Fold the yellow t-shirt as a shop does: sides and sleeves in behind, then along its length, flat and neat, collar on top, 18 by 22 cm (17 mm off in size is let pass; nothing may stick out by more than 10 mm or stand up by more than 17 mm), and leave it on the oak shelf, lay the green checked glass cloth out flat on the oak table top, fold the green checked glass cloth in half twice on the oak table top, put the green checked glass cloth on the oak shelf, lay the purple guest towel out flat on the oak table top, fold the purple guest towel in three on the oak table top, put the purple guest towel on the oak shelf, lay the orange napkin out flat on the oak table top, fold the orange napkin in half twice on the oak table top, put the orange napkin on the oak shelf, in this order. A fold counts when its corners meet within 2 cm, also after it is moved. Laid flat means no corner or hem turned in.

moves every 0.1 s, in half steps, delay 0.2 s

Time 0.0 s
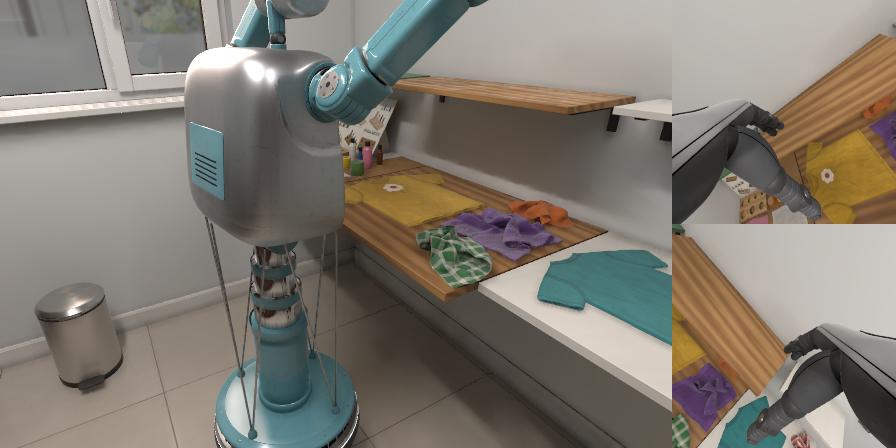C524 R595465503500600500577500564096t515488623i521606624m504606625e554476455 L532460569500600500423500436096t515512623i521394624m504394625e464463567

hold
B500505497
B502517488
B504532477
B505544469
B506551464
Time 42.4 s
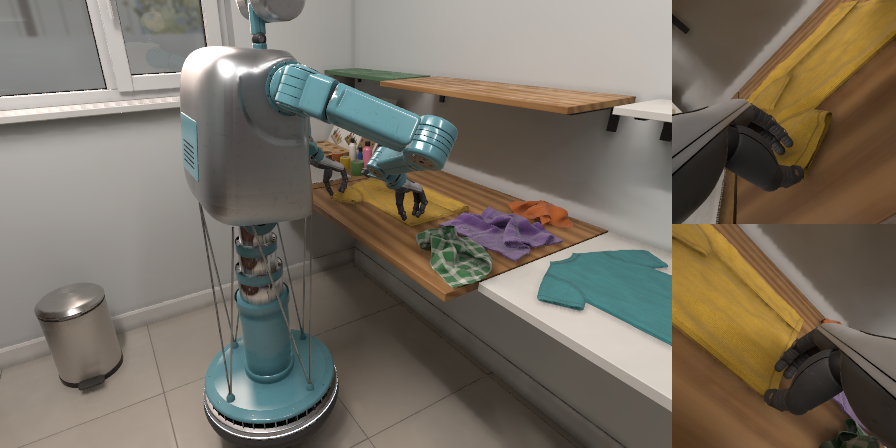C524 R551627550507600504586492550026t515526624i521567625m504568625e545553470 L495627607507600504414508450027t515474624i521432625m504433625e456551657

hold
R500502500 L500502500
R500504500 L500504500
R500508500 L500508500
R500512500 L500512500e492516498
R500518500 L500516500e488522497
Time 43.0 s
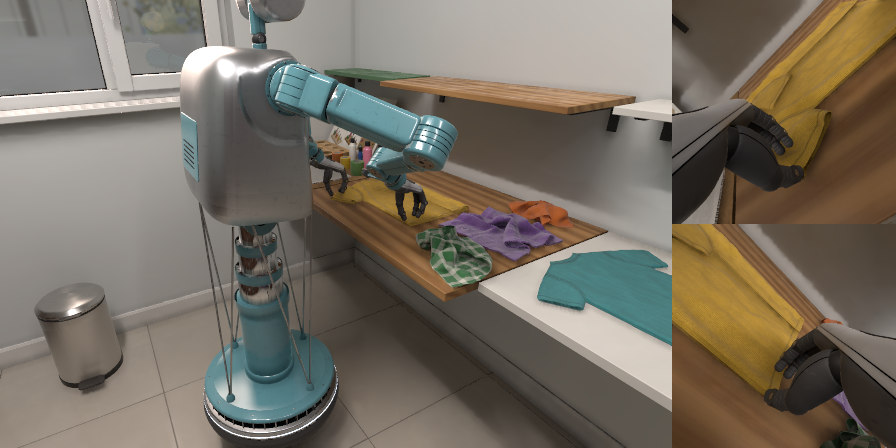C524 R551628550507600504586492550026t515526624i521567625m504568625e545553470 L495628607507600504414508450027t515474624i521432625m504433625e456552657

R500520500 L500518500e488522497
R500518500 L500518500e492516498
R500514500 L500514500
R500510500 L500510500
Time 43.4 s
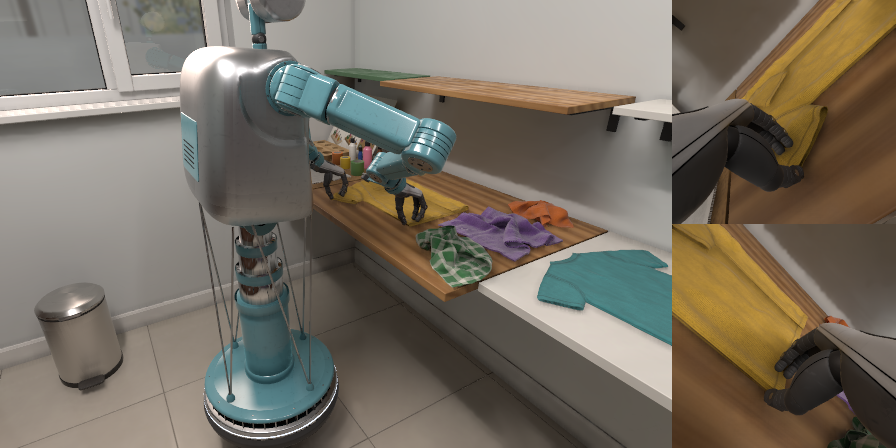C524 R551632550507600504586492550026t515526624i521567625m504568625e545555471 L495631606507600504414508450027t515474624i521432625m504433625e454555657

L500510500
hold
hold
R503508499496500507500t501499500 L501508503499500506500
R504508500493500512500t501499501 L502506504496500511500t502501501
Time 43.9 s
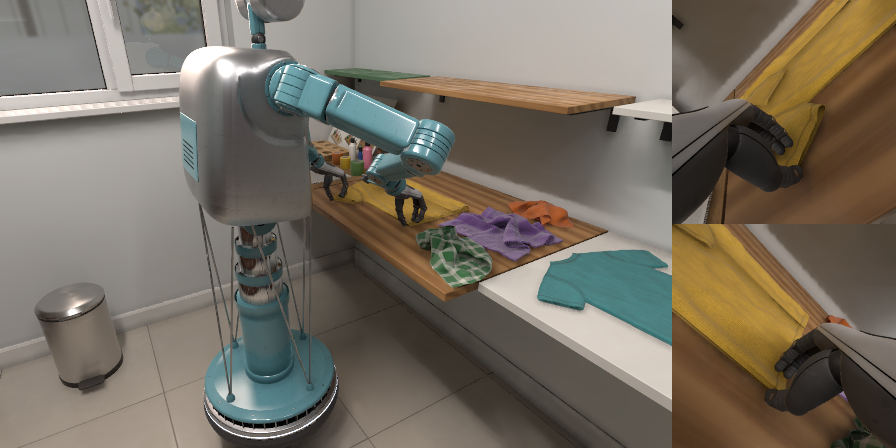C524 R551632550507600504586492550026t515527624i521567625m504568625e545556471 L495632606507600503414508450026t514473624i521432625m504433625e453556657

L502506504495500509500
Rt500498501 L499504502498500503500t502502501
Lm500499500
Rm500500501
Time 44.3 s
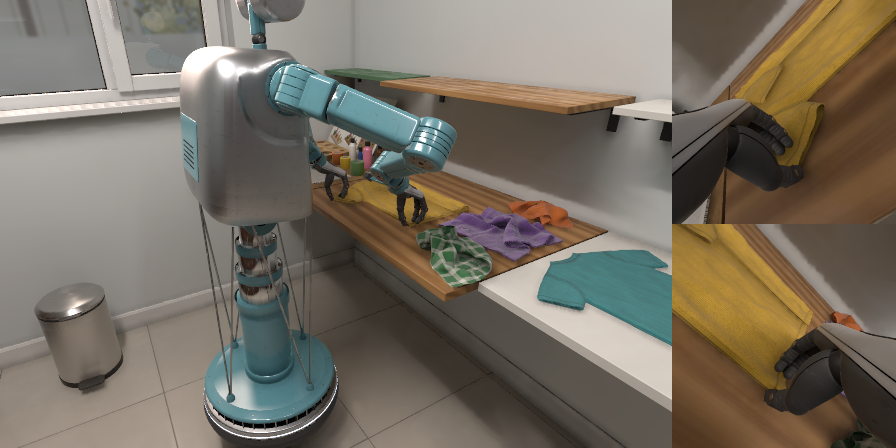C524 R551633550502600501586498550026t515526624i521567625m504568625e545554472 L495633606502600501413502450026t515474624i521432625m504433625e453555658

Rt500503500i500499501m500498501 L500506500t500497500i500502500m500502500
R502506501t500505500i500496501m500496501 L502506501t500495500i500504500m500504500
R503506502t500506500i500496500m500495500 L503506502t500494500i500504500
R503506502499500502500t500506500i500494500m500495500 L505506503t500493499i500504500m500504500
R503506502t500505500i500494500m500495500 L506506506t500493499i500504500m500504500
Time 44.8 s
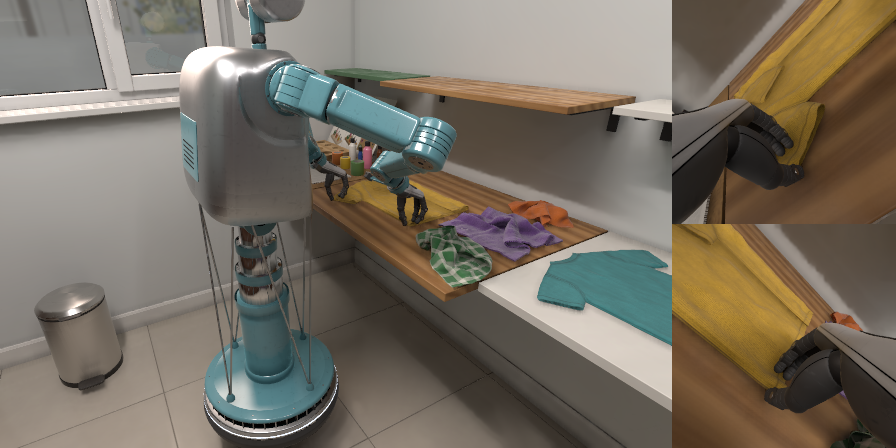C524 R552632550502600501587497550021t515529625i521564626m504565625e545554472 L495632607502600501413502450023t515473625i521434625m504435625e453555658

R504506500t500506500i500494500m500495500 L506506506t500493499i500504500m500504500
R504506500t500505500i500494500m500495500 L504504505i500504500m500504500
R503506502t500506500i500494500m500495500 L504504505t500496500i500504500m500504500
R503506502t500506499i500493499m500495500 L505504503t500497500i500504500
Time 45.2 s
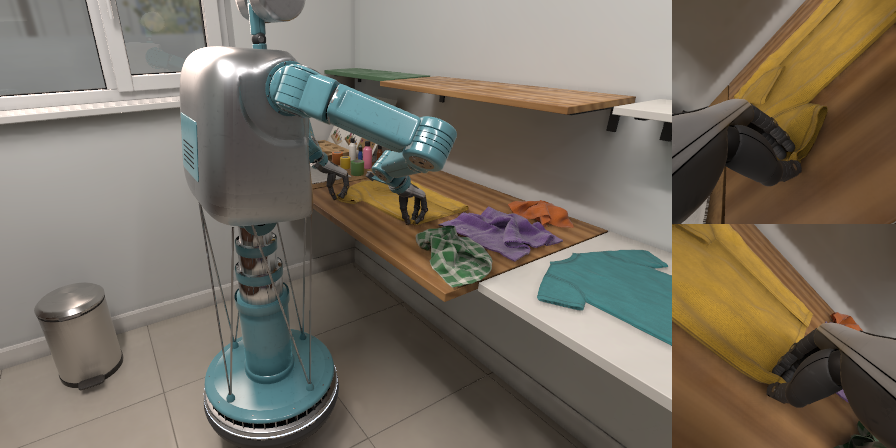C524 R553632551502600501586498550008t515535625i521558626m504559625e546554472 L496633607502600501413502450011t515467624i521440625m504441625e453555658

Rt500507499i500493499m500495500 L505504503t500496500i500503500m500504500
R503506499t500508499i500493499m500495500 Lt500495500i500503501m500503501
Rt500504499i500499499m500495500 L502504504i500503501m500503501
Rt500503499m500494500 Lt500495500i500504500m500504500
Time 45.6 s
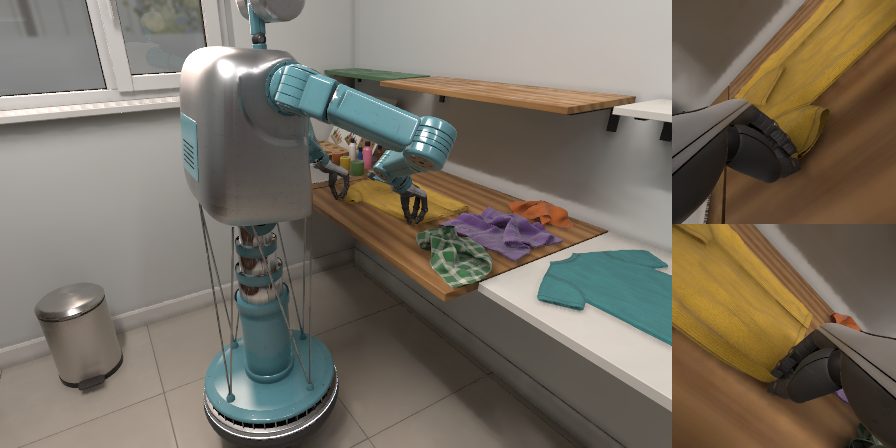C524 R554632551502600501586498550001t515537625i521552626m504554625e546554473 L497633608502600501413502450003t515464625i521445625m504445625e453554658

Rt500506498i500498499m500499499 L500506500t500494500i500506499m500505500
Rt501521493i499488495m501496497 Lt500493499i500506499m500505500
Rt503535485i497480491m501492495 Lt500497499m500505500
Rt505544477i496474486m501488493 Lt501482493i499511495m500505497
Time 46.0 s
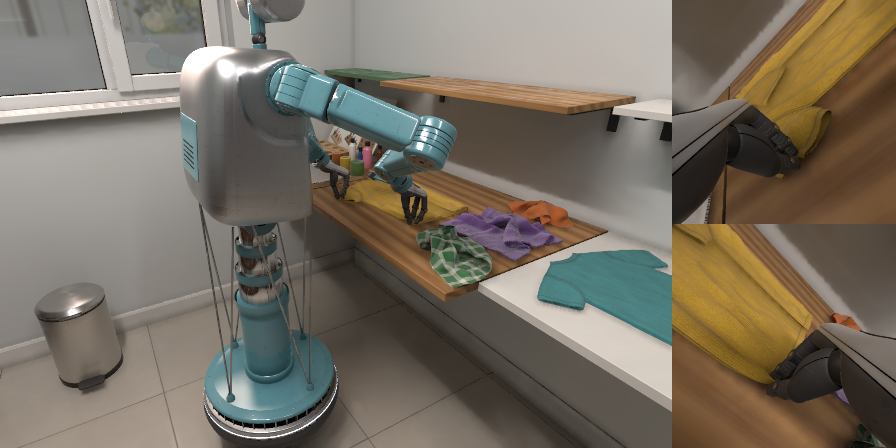C524 R554632551502600501586498550000t515536626i521550625m504550625e546554473 L498632608502600501413502450000t515462626i521447626m504449626e453554658

Lt503467485i497520490m501509494
Lt505456476i496527485m501512492
Lt505457477i496527486
hold
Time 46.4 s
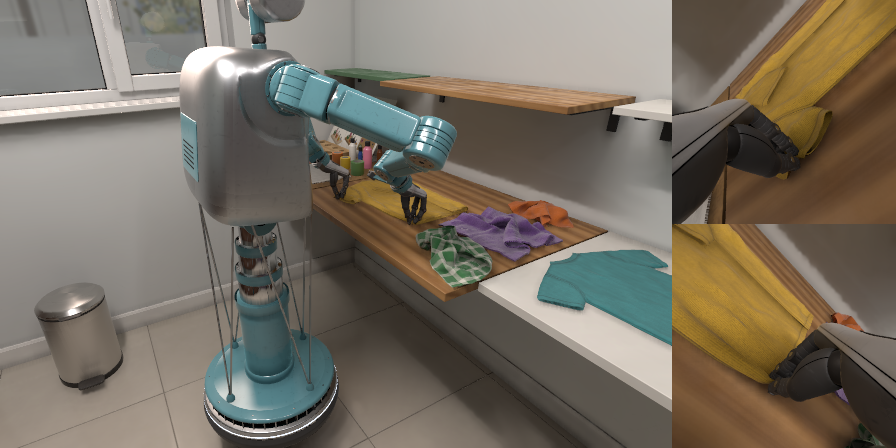C524 R554632551501600501586498550000t515538626i522549625m506548624e546554473 L498632608502600501413502450000t516462625i522449626m505451625e453554658

hold
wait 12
L499502502
R503502499497500501500 L499496502
R503498499496500502500 L503484502498500503500
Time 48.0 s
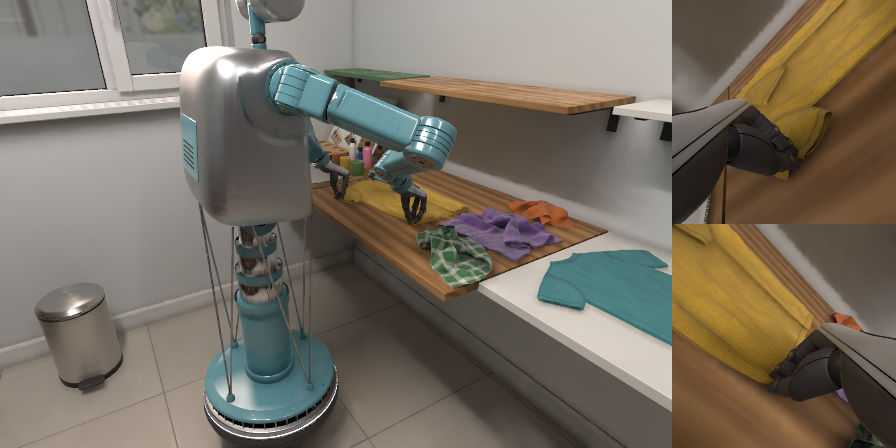C524 R554632551501600501586498550000t515538625i522549625m506549624e546554473 L498632608502600501413502450000t515461625i522449626m504452624e453554658

R502492501497500505500e506486506 L505472503498500503500e506474506
R503488502497500505500 L507464504498500503500
R505486503496500507500 L509462505498500503500
R505486503496500507500 L514460508497500505500
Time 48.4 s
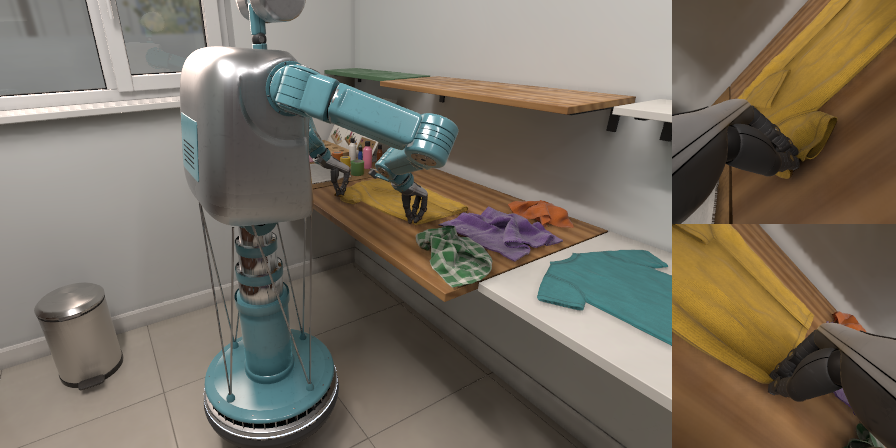C524 R554631551499600499586501550000t515538625i522550625m506549624e547553473 L498628609500600500413500450000t515461625i522448626m504452624e453551659

R507484504496500507500 L517460510
R507484504496500507500 L519462511498500503500
R509486505496500507500 L521466512497500505500
R509488505497500505500 L524468514e504464505
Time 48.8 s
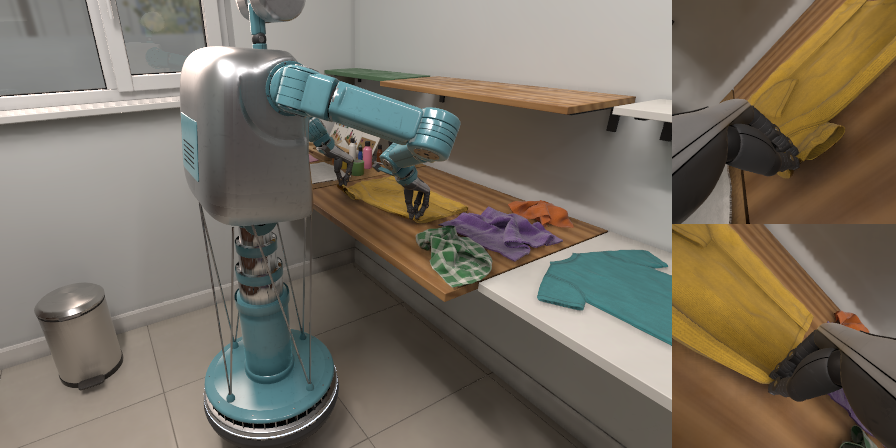C524 R555628552494600496586507550000t515538625i522550625m506549624e548550474 L501620610497600498413497451000t515460625i522448626m504452624e453545661

R510490506497500505500 L526468515498500503500e503468502
R510488506496500507500 L529470514498500503500e503472502
R510488506496500507500 L529474517498500503500
R512490507497500505500 L531476518498500503500i496528485
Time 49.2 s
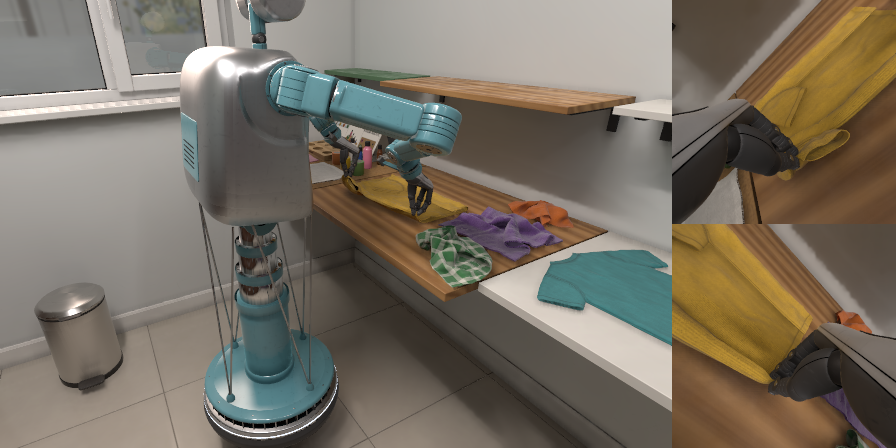C524 R557626553490599494586512550000t515538625i522550625m506549624e549547475 L506613613494600496413493451000t515460625i522448626m504452624e453538662

R514490508497500505500 L533476519498500503500
R512492507496500507500 L533480519498500503500
R512494507496500507500 L535484520498500503500
R514494508497500505500 L535486520498500503500
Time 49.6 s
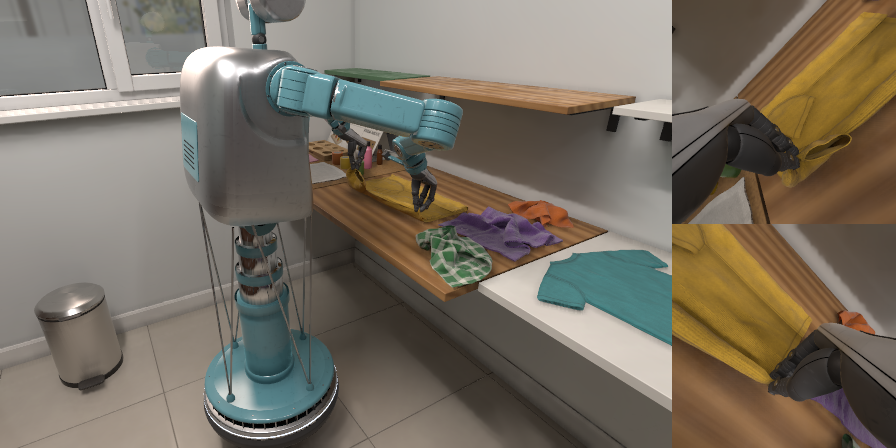C524 R559623554485598491585517550000t515538625i522550626m506549624e550545477 L513608617492600495414490451000t515460625i522448626m504453624e453533663

R514494508497500505500 L535488520498500503500
R514496508497500505500 L536490521498500503500e510486494
R514498508497500505500 L538494522498500503500e514486492
R514498508496500507500 L538498522498500503500
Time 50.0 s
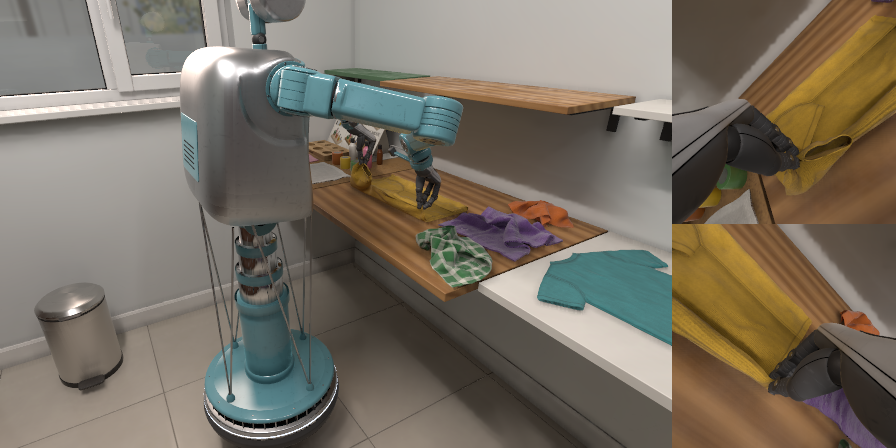C524 R562622556481597489584522549000t515538625i522550626m506549624e550544479 L520605621489599493414487451000t516460625i522448626m504453624e455531662

R513498510496500507500 L536500521498500503500
R514498508497500505500 L536502521498500503500
R514500508497500505500 L536506521498500503500
R514502508497500505500 L536508521498500503500
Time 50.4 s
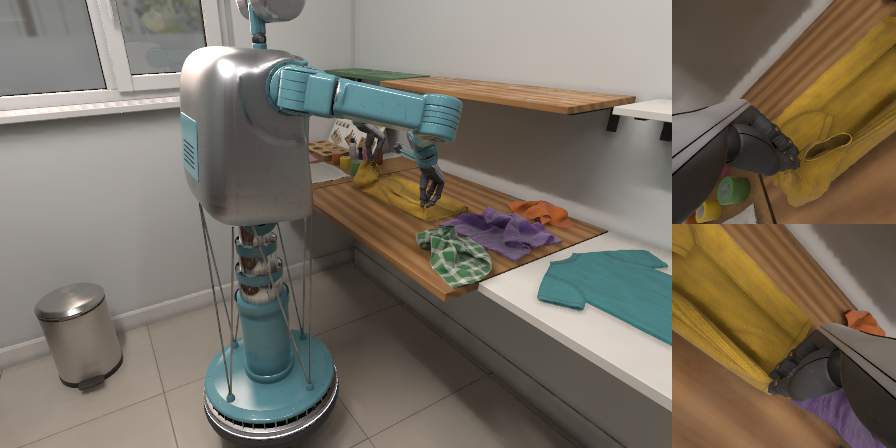C524 R565621558476596486583528548000t515538625i522550626m506549624e551543483 L528604626486599492414484451000t516460625i522448626m504453624e458529660

R514504508496500507500e502494520 L538510522
R512506507496500507500 L536514521499500502500
R512506507497500505500 L535518520498500503500
R512506507497502505500 L533520519498500503500
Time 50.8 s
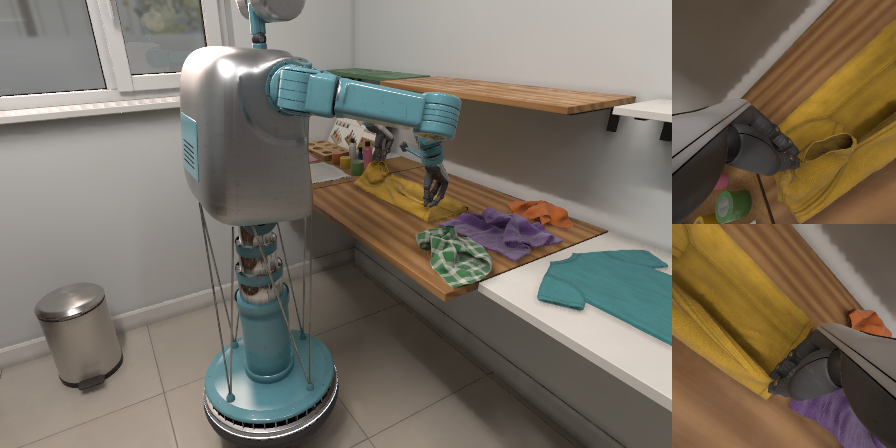C524 R567622559472594484582533548000t515538625i522550626m506549624e551543486 L536606630483598491415481452000t516460625i522448626m504453624e462531658

R512506507494500506500 L531522518498500503500
R510510506494500506500 L529526517498500503500
R510510506496500507500 L528530516498500503500
R509512505496500507500 L526530515498500503500
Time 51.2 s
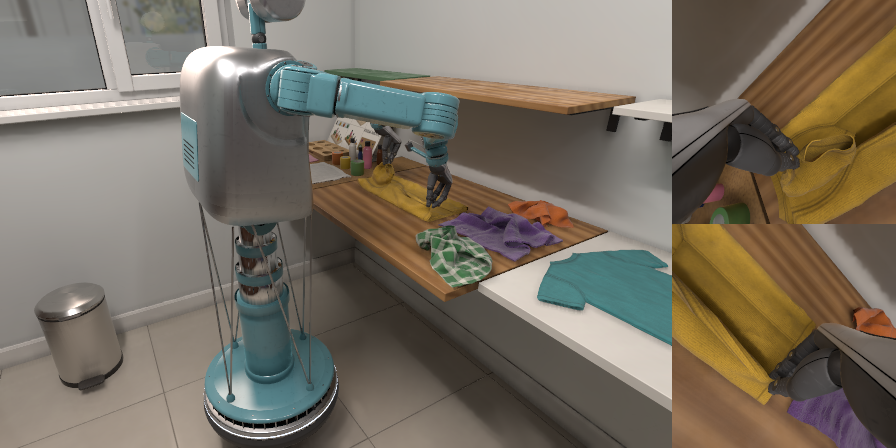C524 R570623560468593481580538546000t515538625i522550626m506549624e552543490 L543610634480597489415477452000t516460625i522448626m504453624e466534654

R509512505497500505500 L523532513498498503500
R507512504497500505500 L521532512499500502500e521518475
R507510504497500505500 L516530509499500502500
R505506503498500503500 L510520506499500502500
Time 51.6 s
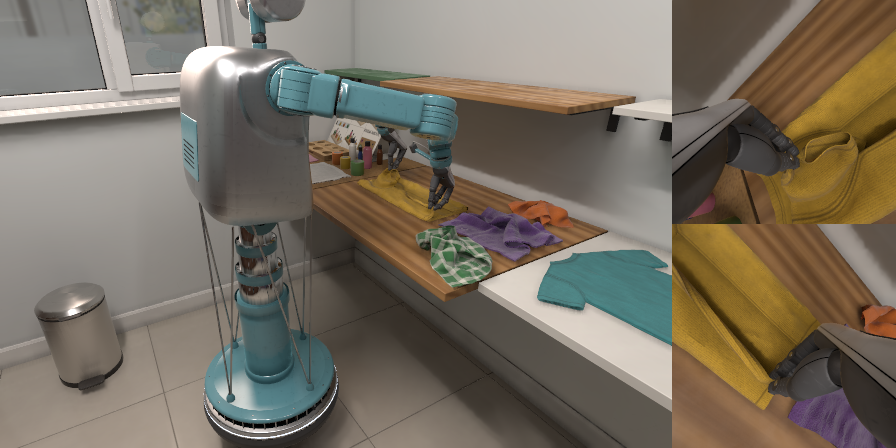C524 R572626561463590479578543545000t515539625i522550626m506549624e551545494 L548617637477596487416474452000t516460625i522448626m504453624e471539649

R502504501 L505512503
Ri496473485
hold
hold
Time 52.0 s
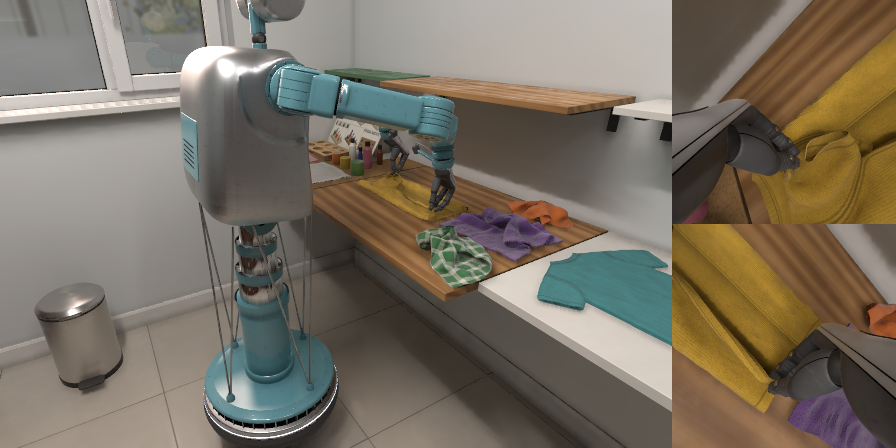C524 R572627562461589478577545545000t515539625i522550626m506549624e551546497 L550621638476596486417472452000t516460625i522448626m504453624e473542645

hold
R503500499499500502500 L502502501
R503502499 L502506501
R502506501499500502500 L502512501499500502500
R501508503498500503500 L502516501
R503508502498500503500 L503522502498500503500
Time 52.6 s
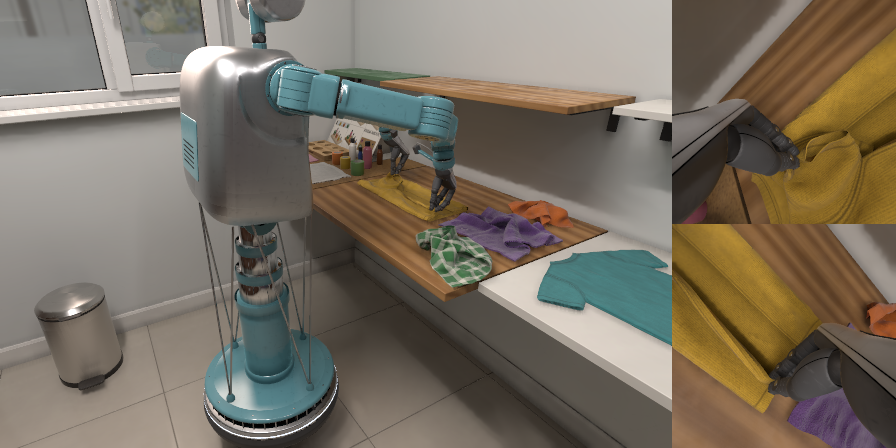C524 R573627562461589477577546544000t515539625i522550626m506549624e551546497 L550621638476596486416473452000t516460625i522448626m504453624e474542645

R503510502498500503500 L502524504
R503510502498500503500 L503522502499500502500
R503508502498500503500 L503520502499500502500
R502506501 L503514502
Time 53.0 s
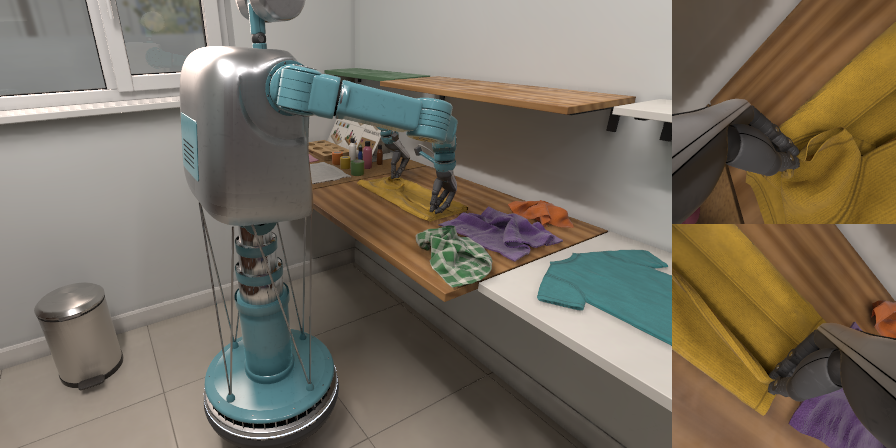C524 R573629562458588476576548544000t515539625i522550626m506549624e550547499 L551626639474596485417470453000t516460625i522448626m504453624e475546642

R502504501499500502500 L502508501
hold
hold
hold
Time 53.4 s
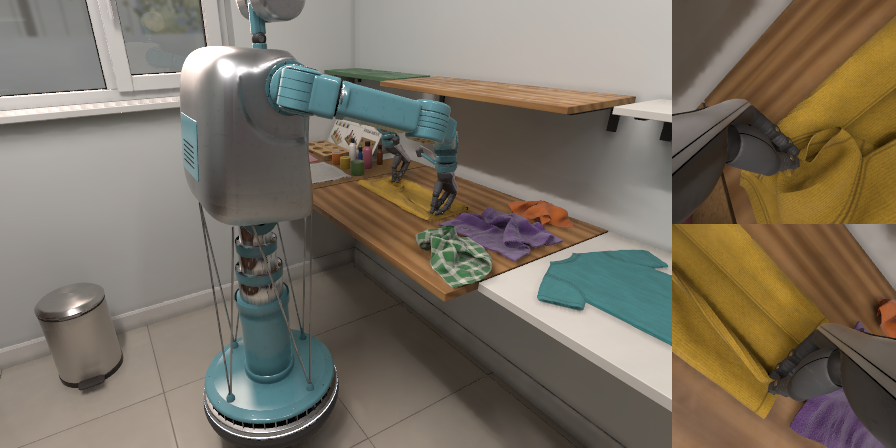C524 R573630562457587475575550543000t515539625i522550626m506549624e550548501 L551629639473595485417469453000t516460625i522448626m504453624e476548640

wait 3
Rt505538480i497476487m499491495 Lt504463480i496524487m501508495
Rt502520491i498491495m499501498 Lt502481491i498508496m500498499
Rt501499498i500509501m499511501 Lt500502498i499494499m500487501
Rt501490499i500512499m499514501 Lt500511499i499485500m500484501
Rt501488500i500513499m499514502 Lt500513500i499488499m500484501
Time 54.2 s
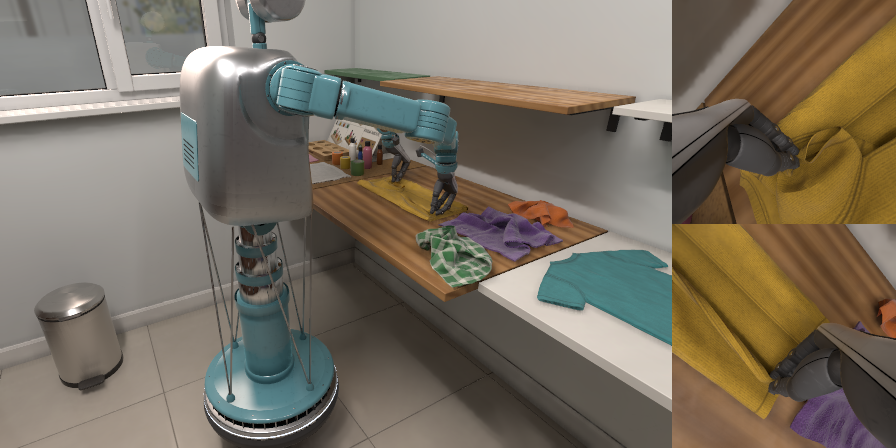C524 R573630563457587475575550543000t515539625i521551626m505550624e550548501 L551629639474595485417470453000t516460625i522447626m504452624e476548640

Ri500510499m499508501 Lm500492501
Rt500496500i500504500m500502500 Lt500504501i500499500m500498501
Ri500500501
Rt500501500m500499500 Lt500499500m500501500
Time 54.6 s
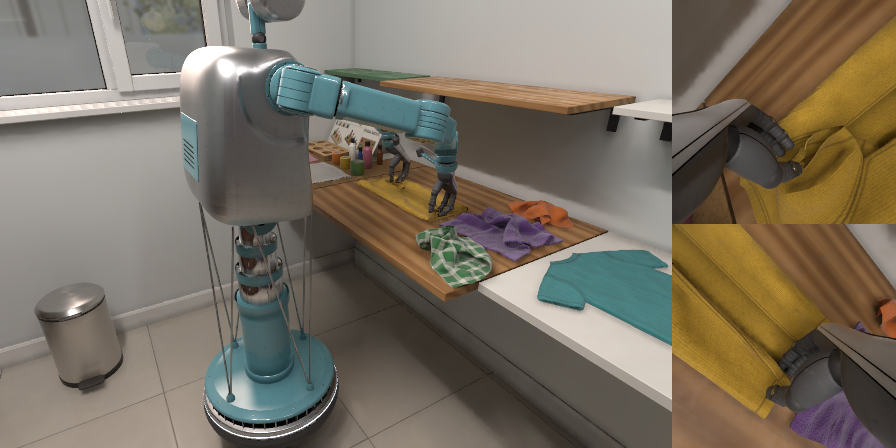C524 R574630563457587475575550543020t515529624i521565625m504565625e550548501 L551629639474595485417470453020t515470624i521435625m504435625e476548640

Ri500499500 Li500501500
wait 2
R502500501 L502500501
R503498502501500498500 L503498502501500498500
R509494505502500497500 L509496505503500495500
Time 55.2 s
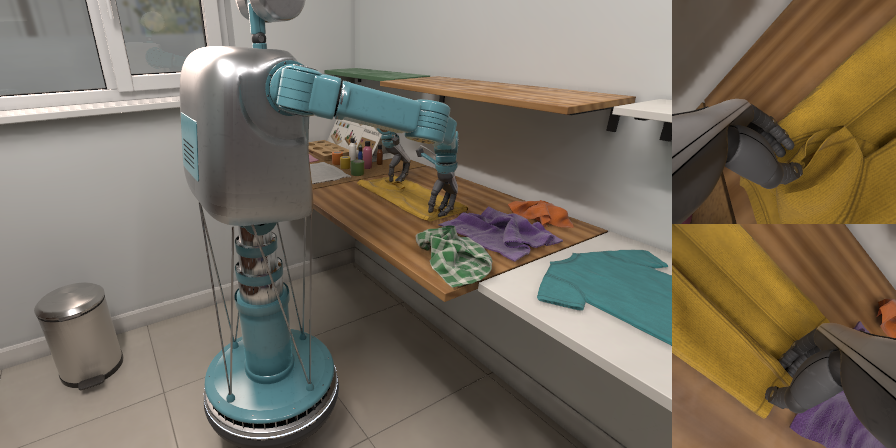C524 R574630563457587475575550543020t515529624i521564625m504564625e550548501 L551629639474595485417470453020t515470624i521436626m504436625e476548640

R515490506504500493500 L512492507504500493500
R517488510505500491500 L516490509505500491500
R517484510506500490500 L516486509506500490500
R512478507507500488500 L510480506507500488500
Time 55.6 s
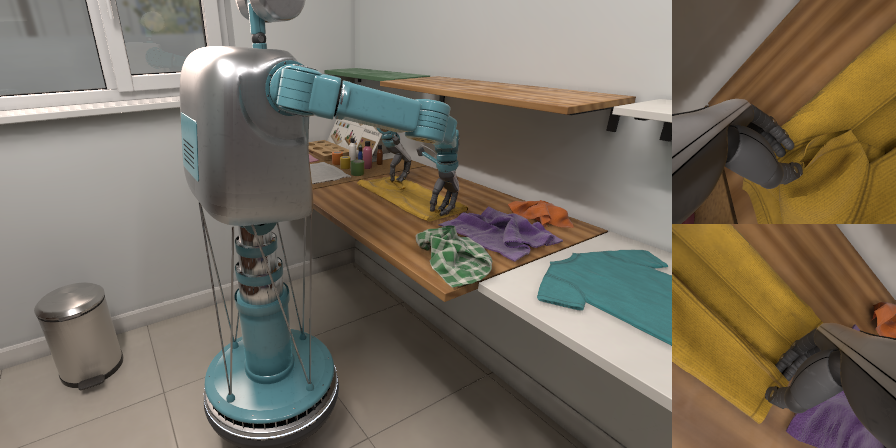C524 R575629564459588476576547544020t515529624i521564625m504564625e550548501 L553628640476596487416473452020t515470624i521436626m504436625e476548640

R507470504509500484500 L505474503508500486500
R503464499510500483500e510472467 L498468499508500486500e486468529
R497462494511500481500 L491466495507500488500
R492464486511500481500 L483464493506500490500
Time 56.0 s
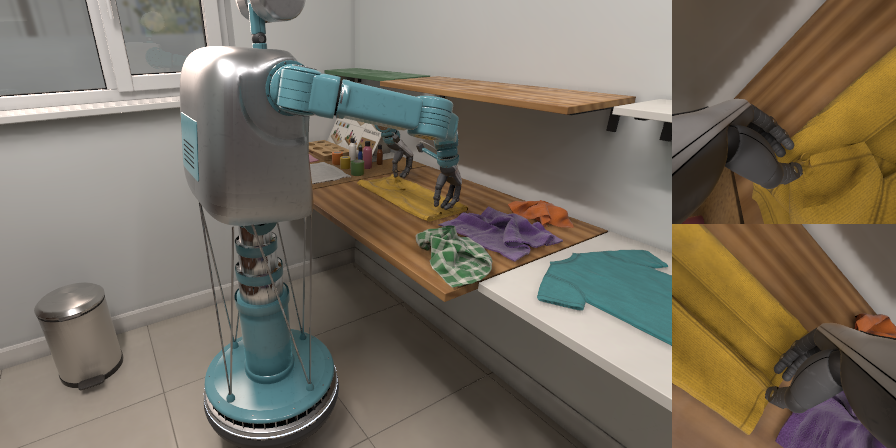C524 R578625565467593481580538546020t515529624i521564625m504564625e551545498 L556624642485599492414483451020t515470624i521436626m504436625e475545643

R488466477512500479500 L473464491506500490500
R484470468512500479500 L465462489503500490500
R481472461513500477500 L460464486502500492500
R480476463512500479500 L461468487504500493500
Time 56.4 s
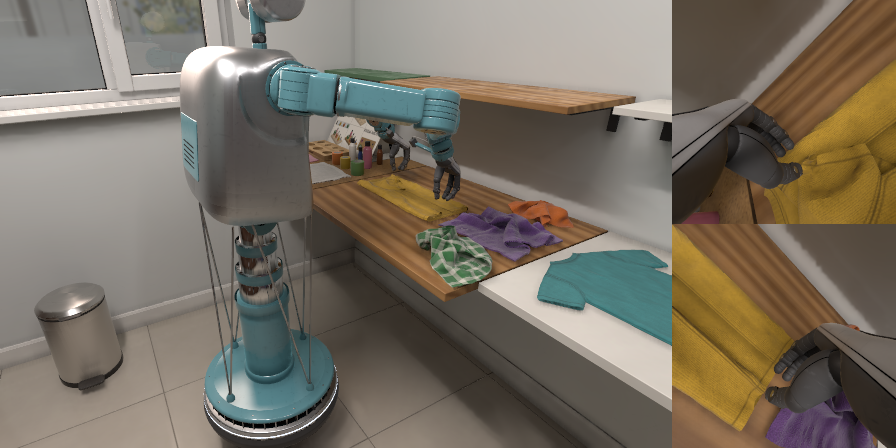C524 R578617563482598489585521549020t515529624i521564625m504564625e552540488 L553616641494600497413493451020t515470624i521436626m504436625e470538650

R482480467510500483500 L465474489503500495500
R490486478506500490500 L476482493
R494492487503500495500 L486490497501500498500
R499498495502500497500
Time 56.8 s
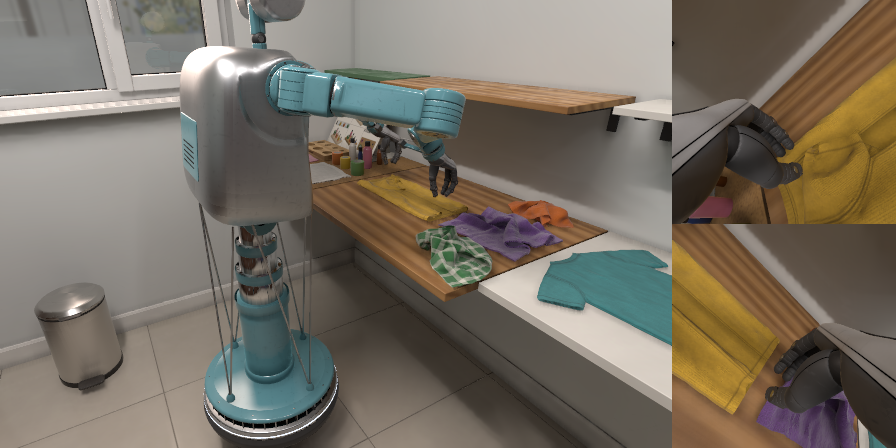C524 R574612555497600498586503550020t515529624i521564625m504564625e550539474 L545609638500600499413499451020t515470624i521436626m504436625e462534657

hold
hold
hold
R499500502499498502500t500494500i500506500m500506500 L500500500502498501500t500506500i500495500m500495500e506492497
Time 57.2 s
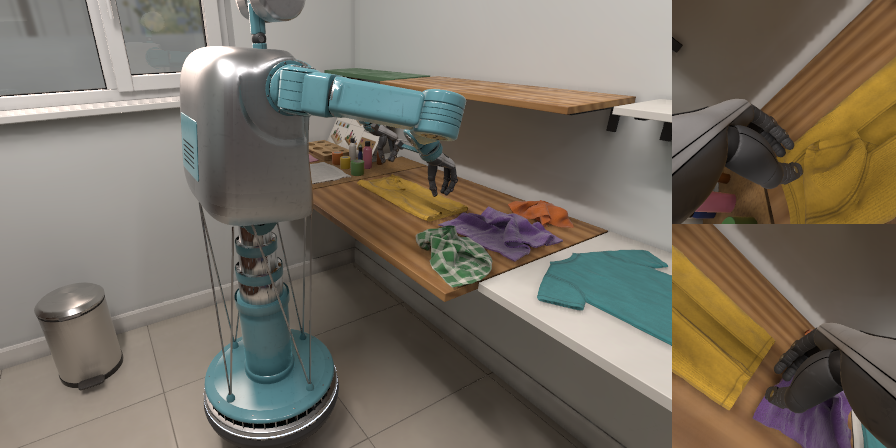C524 R574611554500600500587500550020t515529624i521564625m504564625e549539471 L543608637501600500413500451020t515470624i521436626m504436625e461533658

R499502506499494502500t500488500i500512500m500512500e503494506 L500502500502496501500t500511500i500489500m500489500
R499502513500488500500t500483500i500516500m500516500e504492509 L500504500500492500500t500516500i500484500m500484500
R498504520500484500500t500482500i500517500m500518500 L500508500497486501500t500518500i500482500m500482500
R496506523500478500500t500482500i500518500m500518500 L500508500500484500500t500518500i500482500m500482500
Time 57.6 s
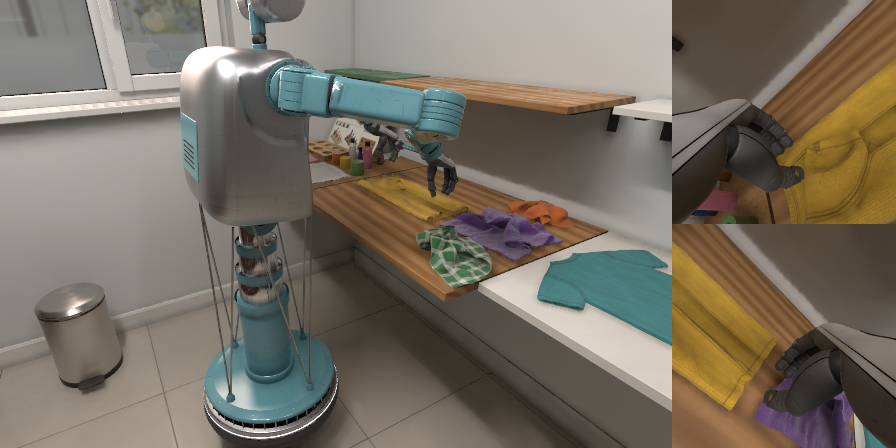C524 R574611555500600500585500553036t515522624i521573625m504572625e550539472 L543608638500600501414501449034t515478624i521428626m504428625e462532658

R497506526500476500500t500482500i500518500m500518500 L502508501500482500500t500518500i500482500m500482500
R497504529500474500500t500486500i500513500m500513500 L501508503500480500500t500514500i500487500m500487500
R496504530500474500500t500492500 L499510502500480500500
R496506530500474500500 L500510500500480500500
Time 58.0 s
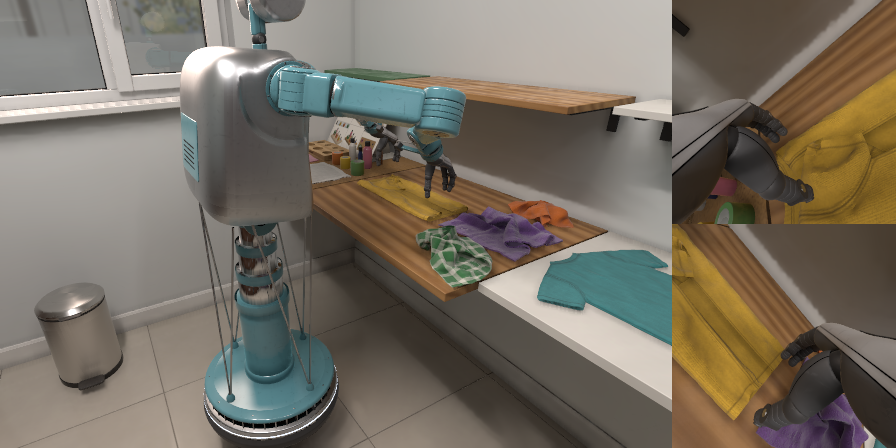C524 R573612560500600500575500566081t515499625i521596626m504595626e550538474 L543610638500600500421500438079t515500625i521405626m504405626e463534656

R496506530500474500500 L502510501500480500500
R497506529500474500500 L501510503500480500500
R497506529502474501500 L499510502500480500500
R497506529502474501500e504488525 L499510502500480500500
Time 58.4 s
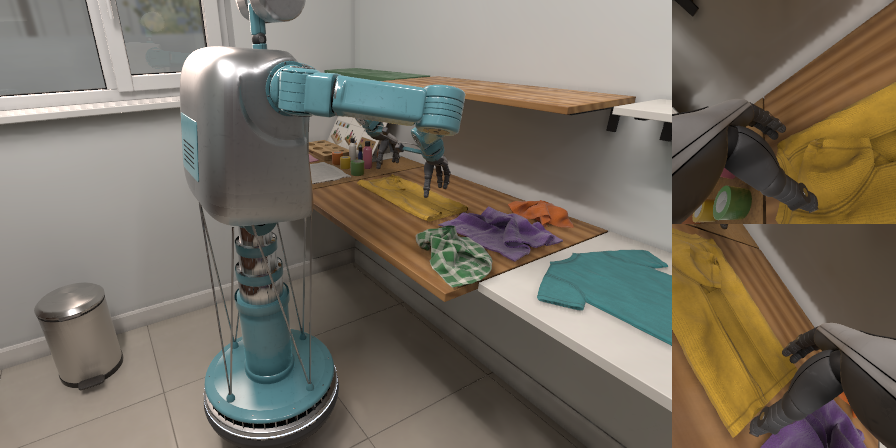C524 R572613566500600499561501579090t515494625i521600625m504599625e551538479 L543612638500600500431500427089t515506625i521401626m504401626e466536654

R495506529500472500500 L502508501502480501500
R495506529500474500500 L502508501502482501500
R497506529500474500500 L499510502500482500500
R497506529500474500500 L499510502500480500500
